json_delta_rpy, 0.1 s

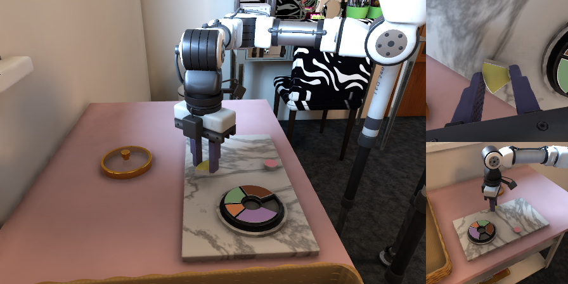R 681 202 59, -1 1 -100, -77 64 1, 31. Base. Camera 698 718 413, -5 -86 -51, -100 6 0

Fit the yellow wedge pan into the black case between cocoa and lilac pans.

{"arm": {"position": {"x": -6.1, "y": 5.4, "z": 0.9}, "rotation": {"roll": -0.5, "pitch": 0.2, "yaw": -7.7}, "grip": 0.23}}
